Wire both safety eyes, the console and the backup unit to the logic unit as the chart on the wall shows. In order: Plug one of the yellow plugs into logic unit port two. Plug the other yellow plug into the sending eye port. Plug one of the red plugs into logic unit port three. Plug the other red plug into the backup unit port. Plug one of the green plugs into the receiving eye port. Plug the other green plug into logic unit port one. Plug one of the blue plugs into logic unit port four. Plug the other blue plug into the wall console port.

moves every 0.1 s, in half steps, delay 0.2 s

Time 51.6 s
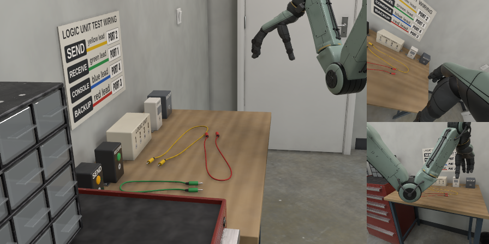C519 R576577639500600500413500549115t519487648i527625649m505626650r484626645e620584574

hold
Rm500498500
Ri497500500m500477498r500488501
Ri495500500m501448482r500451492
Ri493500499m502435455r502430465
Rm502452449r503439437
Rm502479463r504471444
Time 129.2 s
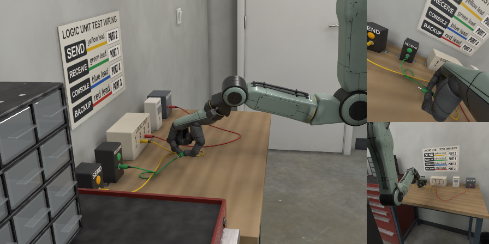C519 R493635552482598494420489559000t522545628i525567631m508554576r486552567e616597543

R489504527504566501500
R489504527506568499500
R488504525506568499500
R488504525506566499500
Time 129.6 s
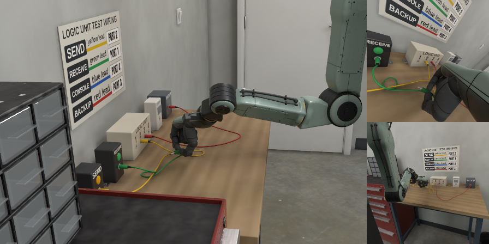C519 R490636559480598508463485592000t522545628i525567631m508554576r486552567e601597542

R489504527506566499500
R488504525504562497500
R490504520504552497500
R491504518504540497500
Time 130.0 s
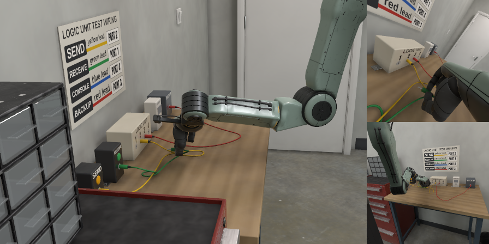C519 R488637566486597519511482598000t522545628i525567631m508554576r486552567e582594539

R495502517502524498500
R496500513500512498500
R497502507
hold
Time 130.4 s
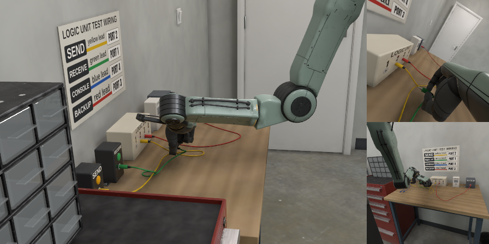C519 R487638569492597523531481593000t522545628i525567631m508554576r486552567e572590538

R500500502
hold
hold
R500500500
R500500500500502500500
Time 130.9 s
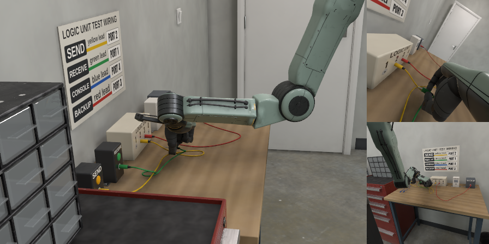C519 R487638570492597523531481593000t522545628i525567631m508554576r486552567e571590538

hold
hold
R482500503500498500500
R465500507500494500500
R451500511502494498500
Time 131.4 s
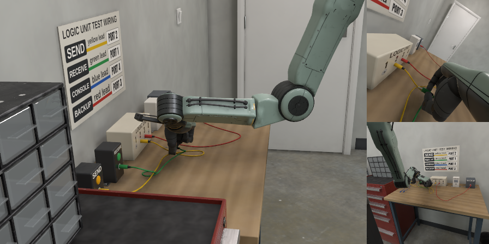C519 R487638570493597523532481593000t522545628i525567631m508554576r486552567e570590538

R443498513502492500500
R439498512500494500500
R443498511
R451498511
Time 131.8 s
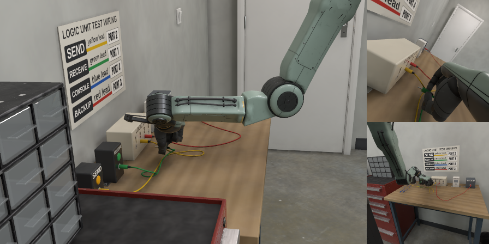C519 R477638572492597523527480594000t522545628i525567631m508554576r486552567e563586538

R461500508
R473498505
R484498503
R490500502
